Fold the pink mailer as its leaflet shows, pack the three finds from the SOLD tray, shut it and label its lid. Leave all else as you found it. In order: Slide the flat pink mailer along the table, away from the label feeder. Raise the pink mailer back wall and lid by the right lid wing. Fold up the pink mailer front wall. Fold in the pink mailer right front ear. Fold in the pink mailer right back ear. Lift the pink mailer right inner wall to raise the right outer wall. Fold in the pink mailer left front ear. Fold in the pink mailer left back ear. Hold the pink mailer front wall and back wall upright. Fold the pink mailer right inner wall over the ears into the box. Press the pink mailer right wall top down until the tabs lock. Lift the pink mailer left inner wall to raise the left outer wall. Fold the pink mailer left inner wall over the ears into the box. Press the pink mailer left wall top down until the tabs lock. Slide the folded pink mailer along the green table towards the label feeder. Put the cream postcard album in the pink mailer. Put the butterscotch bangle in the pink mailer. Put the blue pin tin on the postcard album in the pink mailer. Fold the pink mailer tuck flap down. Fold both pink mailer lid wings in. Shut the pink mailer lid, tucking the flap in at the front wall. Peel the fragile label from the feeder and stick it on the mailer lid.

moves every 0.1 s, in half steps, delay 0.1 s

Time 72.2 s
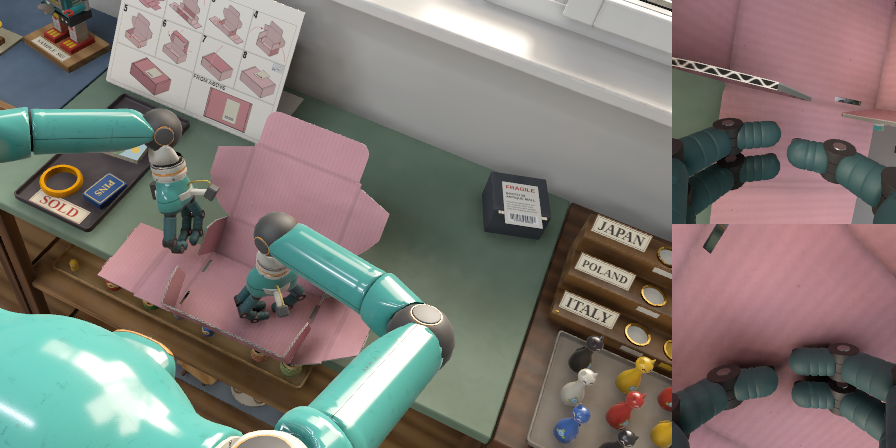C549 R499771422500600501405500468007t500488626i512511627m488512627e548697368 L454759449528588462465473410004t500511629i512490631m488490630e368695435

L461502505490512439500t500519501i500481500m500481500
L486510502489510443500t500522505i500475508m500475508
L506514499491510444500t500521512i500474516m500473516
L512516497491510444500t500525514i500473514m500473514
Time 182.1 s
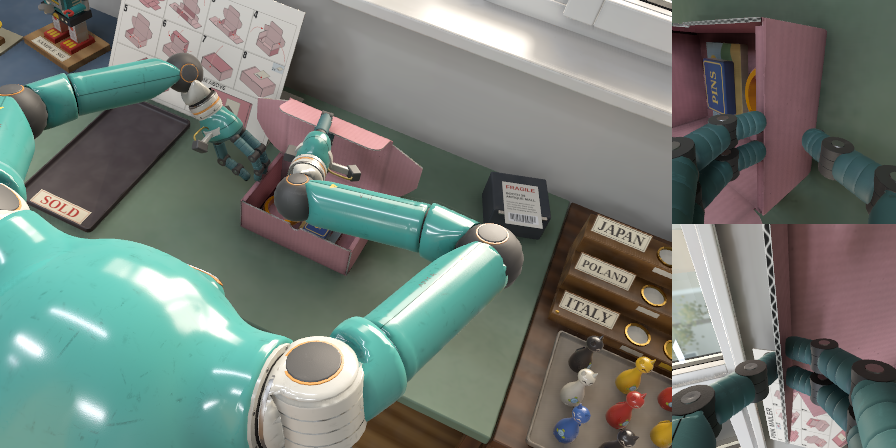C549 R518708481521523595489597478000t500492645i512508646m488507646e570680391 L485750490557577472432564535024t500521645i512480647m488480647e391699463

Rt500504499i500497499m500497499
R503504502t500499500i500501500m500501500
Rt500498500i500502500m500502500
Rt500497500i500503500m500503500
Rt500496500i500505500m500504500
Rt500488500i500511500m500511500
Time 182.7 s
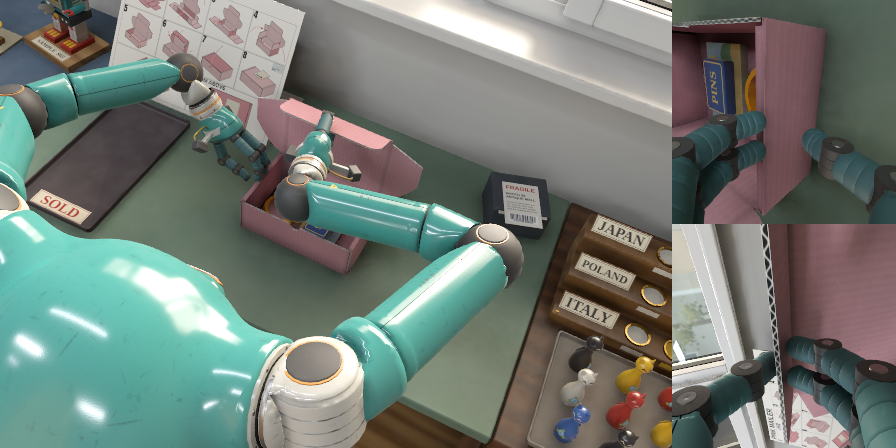C549 R518708481521523595489597479004t500489645i512510646m488510646e570680391 L485750490557577472432564535024t500521645i512480647m488480646e391699463

hold
Rt500493500
Rm500504500
hold
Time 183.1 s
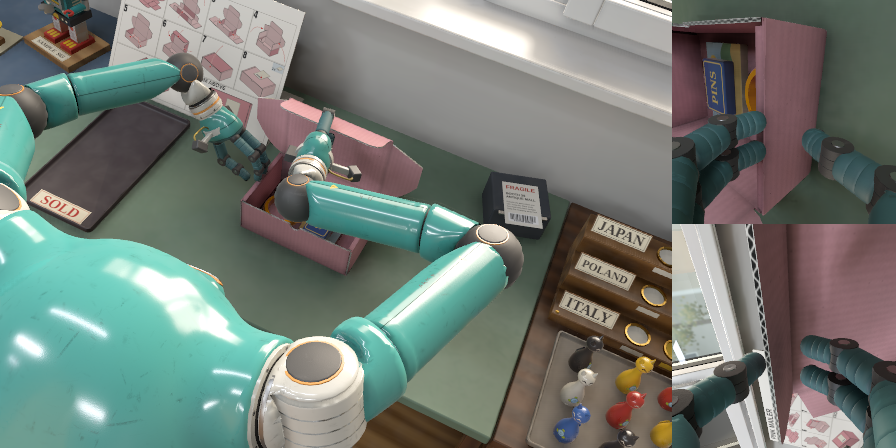C549 R518708481521523595489597479024t500478645i512520646m488520646e570680391 L485750490557577472432564535024t500521645i512480647m488480646e391699463

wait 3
R500504503
hold
hold
R498500496t500499500i500501500m500501500
R486484466496500502500t500497500i500503500m500503500
R481468434489500507500 L498526499
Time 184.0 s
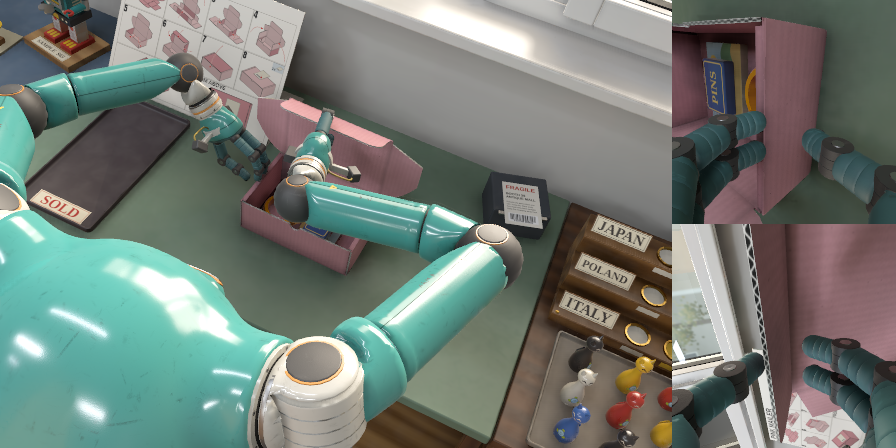C549 R517708479521524595489597478026t500478645i512521646m488521646e570679391 L485750490557577472432564535024t500521645i512480647m488480646e391699463

R517468427481500521500 L498508499m500507499
R563478433473500535500 L496486499
R588484434469500539500t500499500i500501500 L486466504e488470506
R591486437468500541500 L472450513i500503499m500500499
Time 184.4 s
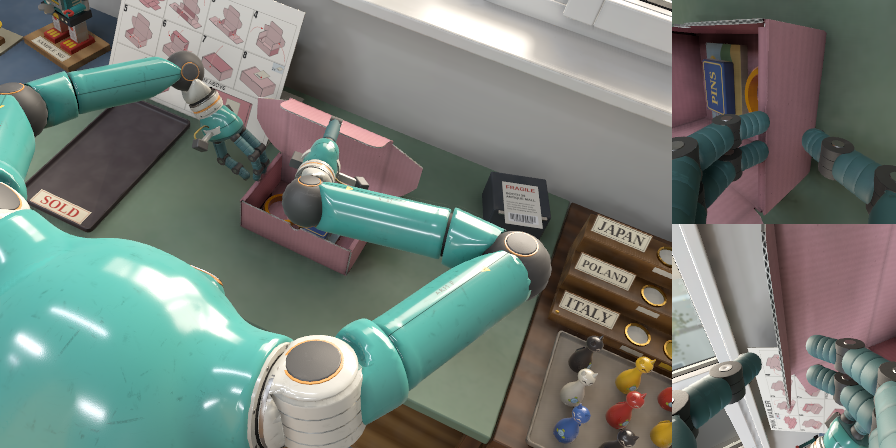C549 R521703466516538591475591466031t500476645i512523646m488523646e579673381 L484749490556578472430563535020t500521645i512485646m488484646e390698464

R592508461467500542500 L446448526i500494501m500495500
R597530487465502544500 L429452535503504500500t500502501i500489502m500492501
R598540501468502544500 L440456537514516496500t500504500i500489501m500492501
R599540504469500542500 L461454533527528491500
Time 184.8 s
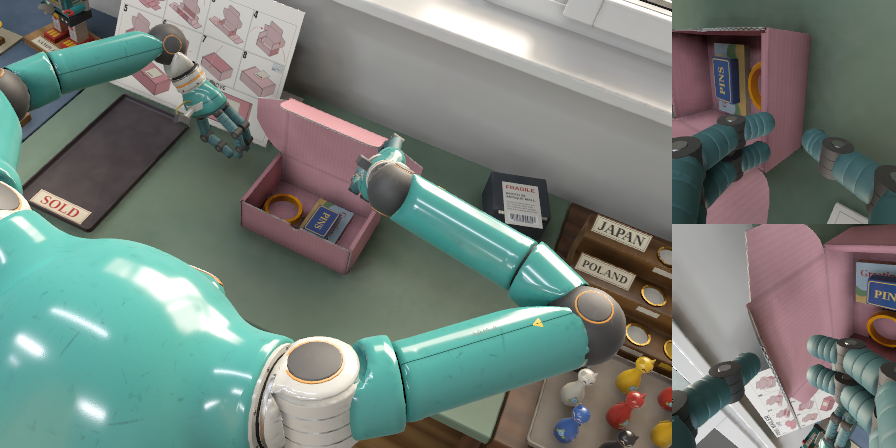C549 R541705456501562579449568447032t500475645i512524646m488523646e590664355 L474738495555579472430561537022t500522645i512484646m488482646e384691464

R597540503471500540500 L480454528540540488500i500496500
R596540502471500540500e506532489 L493456525548548484500t500501500
R583536507472500539500e504550511 L499456524552552483500m500499500e494482501
R564530515474500536500 L500454526555556482500e493482499
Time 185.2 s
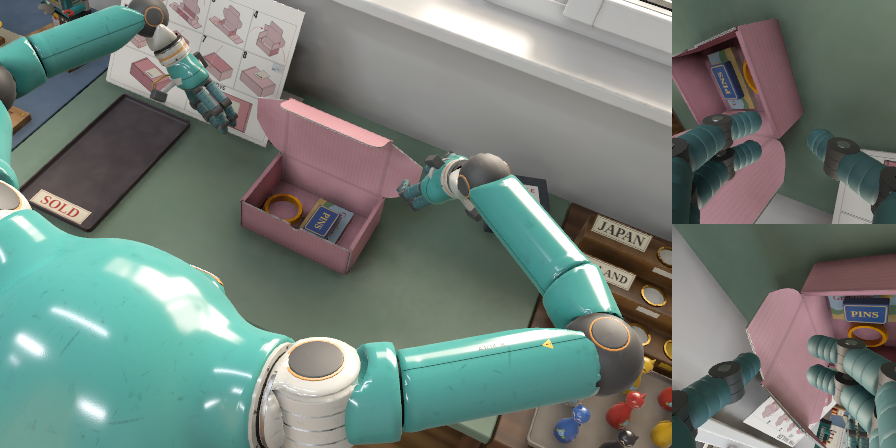C549 R562713456480574564432537436032t500475645i512524646m488524646e592665347 L469727501556580479451552570031t500525645i512476646m488477646e381687464

R540512529479500529500 L503452528555554482500e499484502
R515504540483498522500 L507466526548548484500
R502492550488500516500 L519470528538540487500
R499492550489500514500 L532484528527530491500
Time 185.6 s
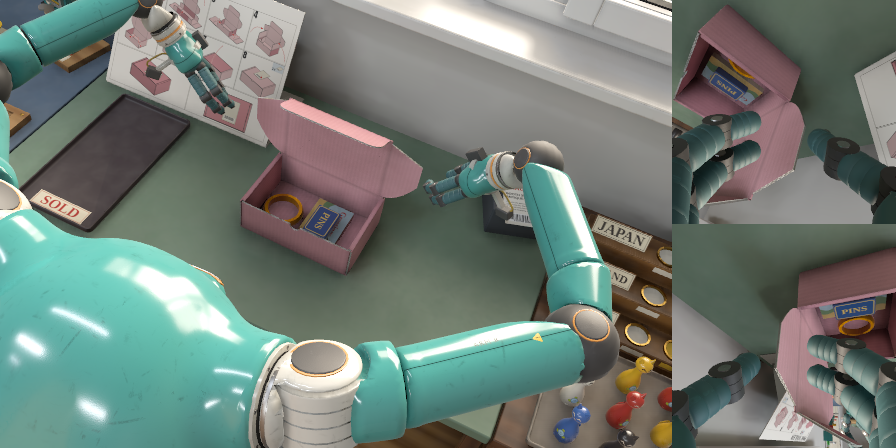C549 R571716463461577550428508432032t500475645i512524646m488524646e589673361 L470716508561579489493519598032t500525645i512476646m488476646e382684464

R499496537491500511500 L542492528523522493500
L542494528521520493500
L531494519517514495500
L514498508
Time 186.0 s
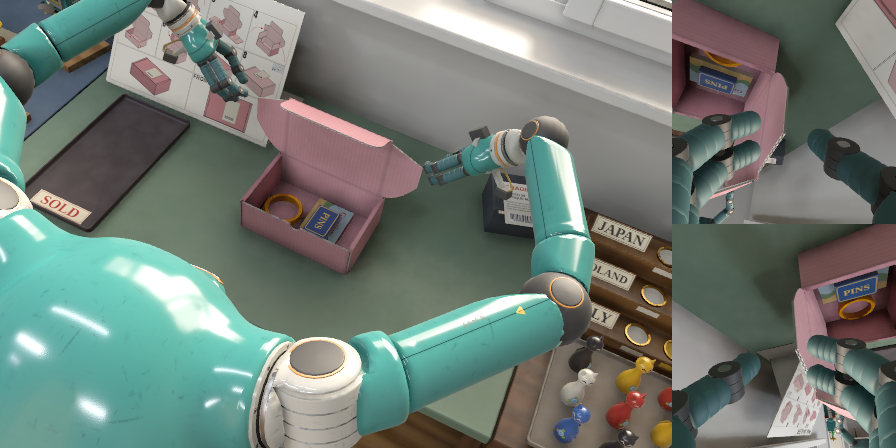C549 R571715469456577547427500431032t500475645i512524646m488523646e586674368 L478714514563577491511502599032t500525645i512476646m488476646e390685466

hold
hold
hold
hold
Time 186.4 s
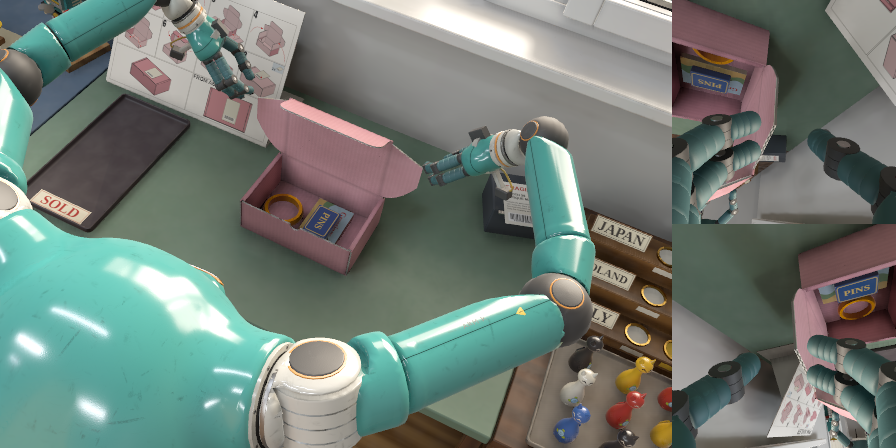C549 R571715469456577547427500432032t500475645i512524646m488523646e586674368 L479714515564577493512500599032t500525645i512476646m488476646e391685466

hold
R500500497
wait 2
R499504502 L503504500
R484520508 L516520492
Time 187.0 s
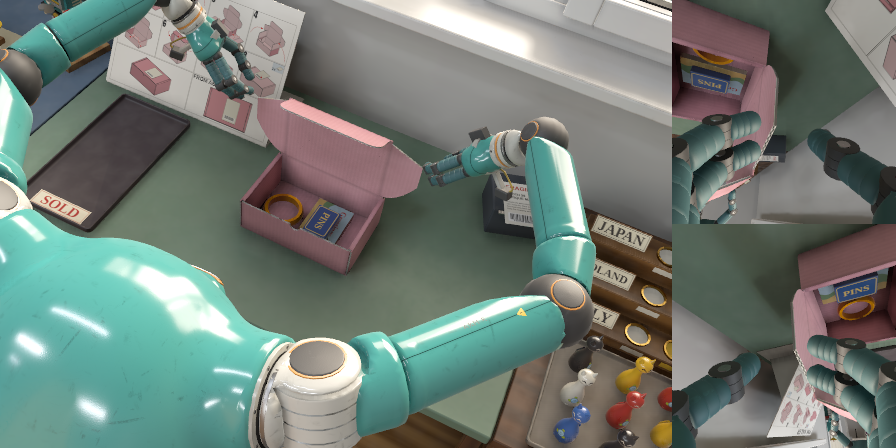C549 R571715468456577547427500432032t500475645i512524646m488523646e586674367 L479714515564577493512500599032t500525645i512476646m488476646e391685466

R469540516 L531538484
R463548521 L539548480
R463546521t500504500i500496500m500497500e491516518 L539546480t500496500i500503500m500504500
R466538517t500505500i500495500m500496500 L531538484i500504500m500505500
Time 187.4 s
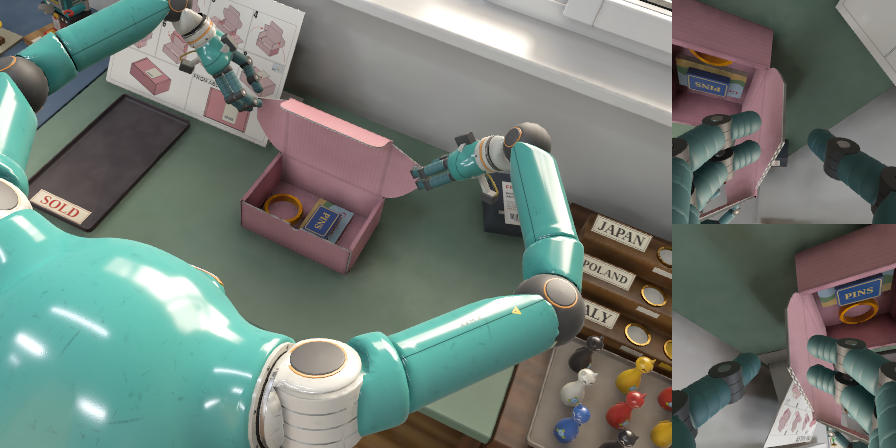C549 R565723472456577547427500431032t500475645i512524646m488523646e584679371 L486722511564577493512500599032t500525645i512476646m488476646e394690466

R476526511t500505500 L523528487t500496500i500504500
R488514503t500505500i500495500m500496500 L512514491t500496500i500504500m500505500
R494506495t500505500i500495500m500496500 L502506491t500496500i500504500m500505500
R495500493t500505500i500495500 L496500492t500496500i500504500m500505500
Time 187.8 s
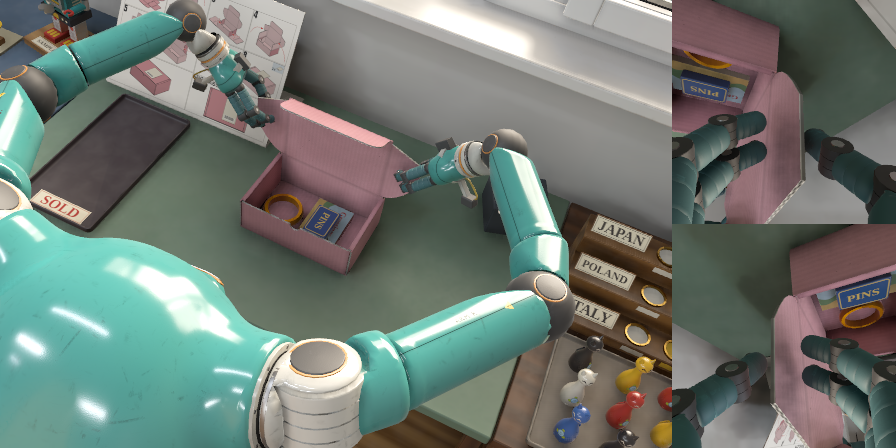C549 R560728474456577547427500431022t500480645i512519646m488520646e584680372 L490727509564577492512500599023t500521645i512480646m488481646e395692466

R495500493t500505500i500495500m500496500 L496500492t500496500i500504500m500505500
R495502493t500505500i500495500m500496500 L497500490t500496500i500504500m500505500
R495502493t500505500i500495500 L499500492t500501500i500504500m500505500e490494500
R495500493t500505500i500495500m500496500 L499500492i500504500m500505500
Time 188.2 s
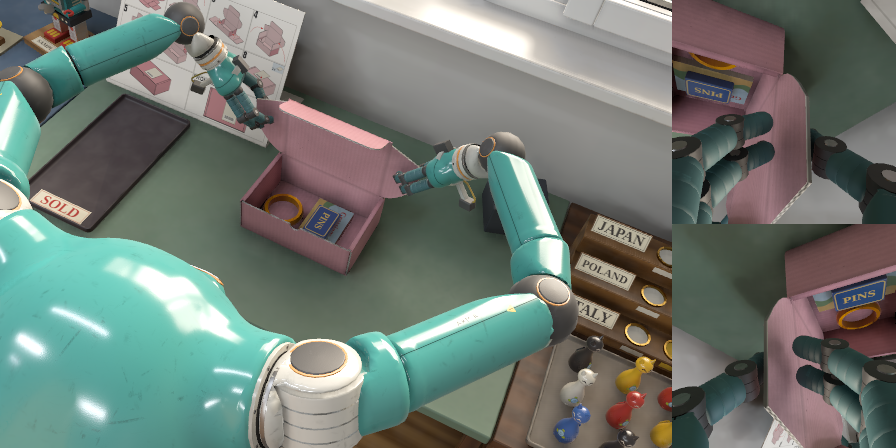C549 R559728472456577547427500432010t500487645i512513647m488515646e585680370 L489727507564577493512500599012t500516645i512485646m488488647e393692466

R495500493t500503500i500495500m500496501 L498500493t500502500i500504500m500505500
R497500495t500499500i500495500 L498500496i500504500m500505500
Ri500495500m500496500 Li500504500m500505500
Rm500494500 Li500504500
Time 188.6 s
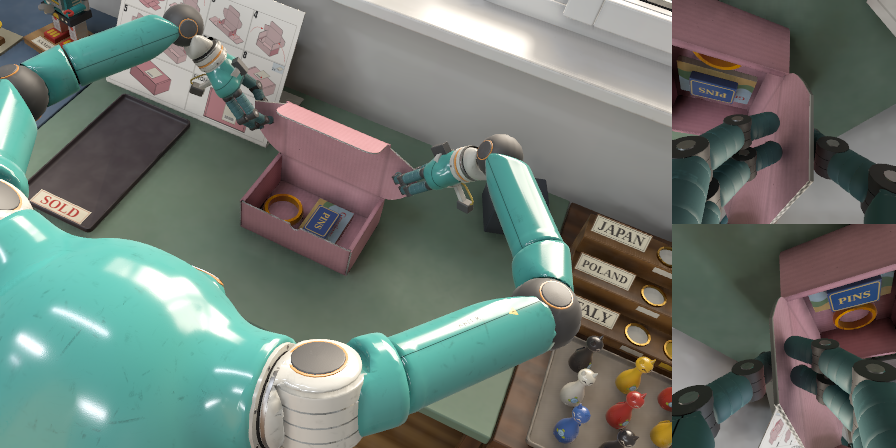C549 R558728471456577547427500432003t500489646i512507647m488511647e585680369 L489727506564577493512500599010t500518645i512490646m488493647e392691466

Rm500494500 Li500504500
Rt500504499i500498499m500497499 Li500502500
Rt500513494i500492496m500493496 Lt500492497i500504498m500506497
R500500500500504500500t500520490i500487493m500487493 L500500497500498500500t500487495i500507496m500509495
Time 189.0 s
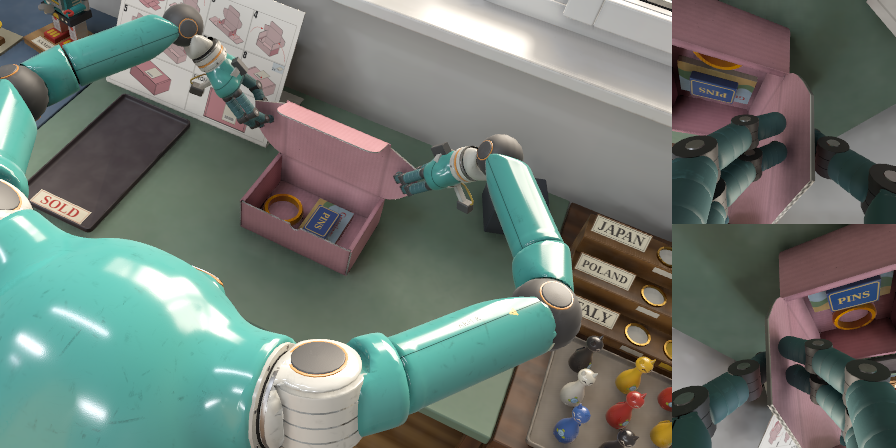C549 R558728471456577547427500431002t500487646i512504647m488508648e585680369 L489727506564577493512500599007t500518646i512493646m488495647e392691466

R495500496500518500500t500521489i500485493m500485492 L499500492500484500500t500490496i500505497m500507496
R490500490500532500500m500485492 L500500484500470500500t500491497i500504498m500509496
R484500488500538500500i500486493 L501498480501462498500t500491496i500503499m500511495
R483500489500538500500 L502498481501460498500t500488495i500504498m500513494
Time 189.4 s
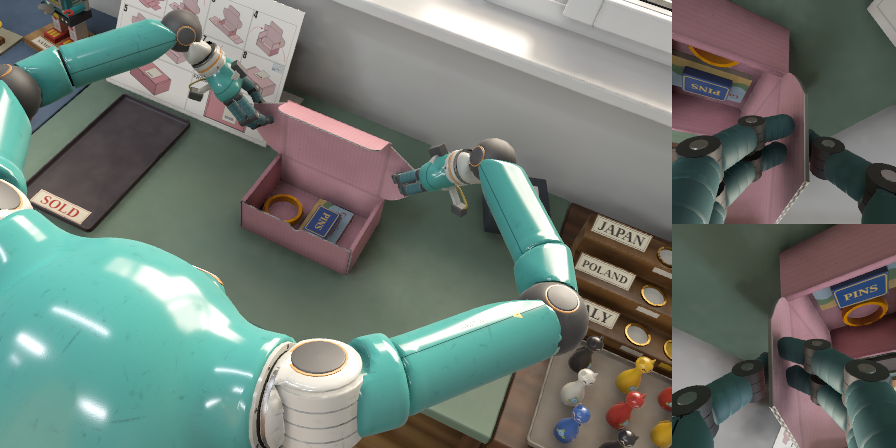C549 R557728470464577553417500444000t500490645i512503646m488507646e587677365 L489727504564577502497500600000t500515644i512499643m488496646e386691465

R481500492500538500500e504466488 L505500481498462499500t500486494i500505498m500515493
R481500492499538502500 L508500481498462499500t500484493i500506497m500516492
R479500494499538502500 L508498481500460500500t500482492i500507497m500517492
R480500497500540500500 L509498482500460500500i500506497m500516492
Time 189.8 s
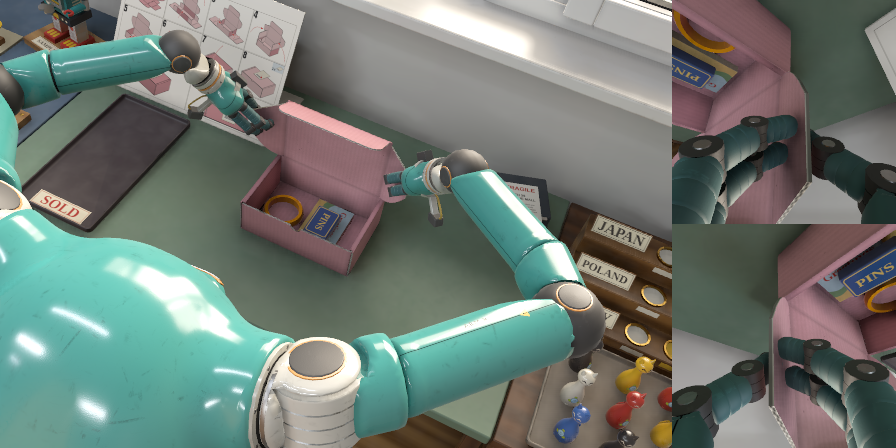C549 R554728468481577561405500470000t500490645i512503646m488507646e588671363 L489727500561577521468500595000t500514644i512501643m488497646e383689464

R478500498500540500500 L512498484498460499500i500507497
R477500500500538500500 L512498484498460499500i500507496m500516492
R479502501500538500500 L515498484500462500500
R478500503500540500500 L515498484500462500500
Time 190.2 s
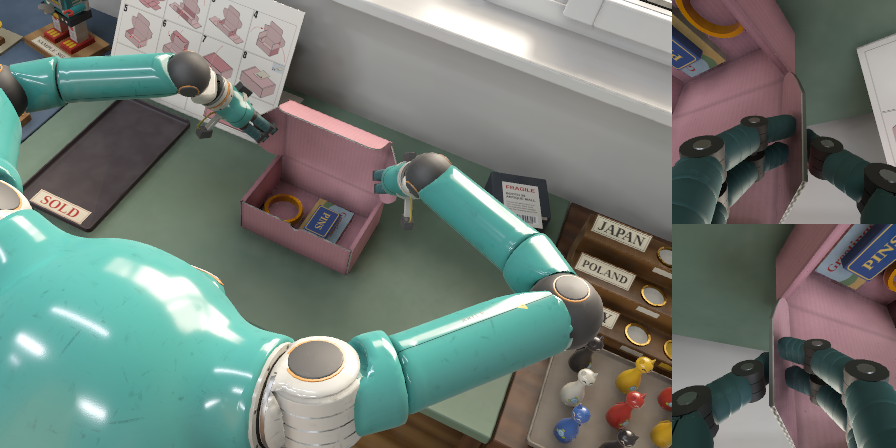C549 R550728468499577564400500498000t500490645i512503646m488507646e586671367 L491727497552577537442500581000t500514644i512500643m488498646e387691465

R479500504500540500500 L517498485500460500500
R481500505500540500500 L517498488500460500500i500509495
R481500505500540500500 L517498488500460500500
R479500507500540500500 L517498488500462500500
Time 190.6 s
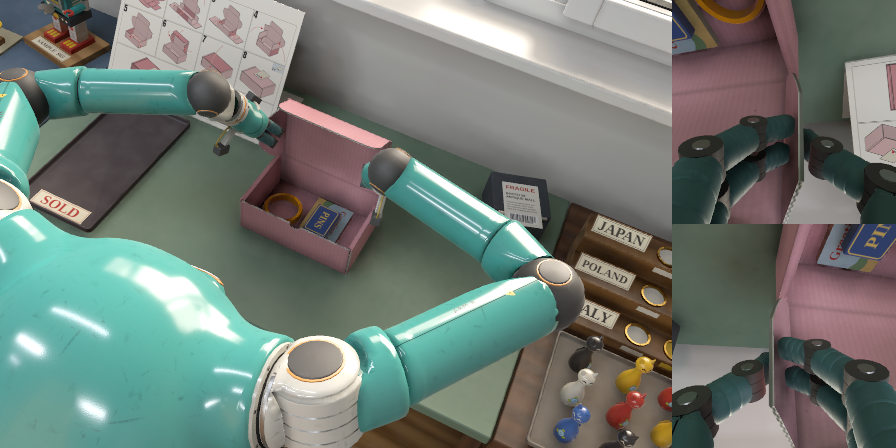C549 R547728468516576563403500524000t500490645i512503646m488507646e583673373 L493727495541577549423500564000t500514644i512500643m488498646e395693466

R481500508498540499500 L519498489502462501500
R483502509500538497500 L517498491503462500500
R483504505505532497500 L513502490505468497500
R485508496512524494500i500485492m500487494 L507506485512476494500
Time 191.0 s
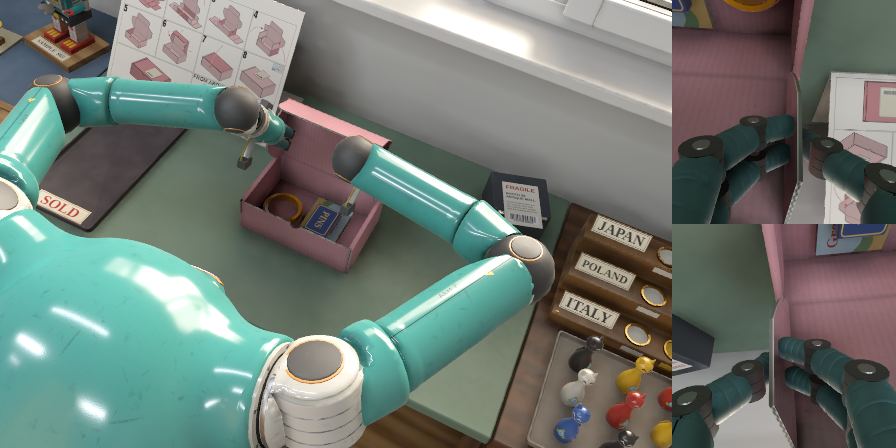C549 R544728470533576556414500551000t500490645i512503646m488507646e576675384 L496727493526576559408500540000t500514644i512500643m488499646e407695466

R487516484520512491500 L499514479520486491500
R487522477527504485500e497524500 L493518474528496487500
R487526474531502484500 L488522473532500485500
R489528476532502482500 L489526476532500485500i500510494m500513493
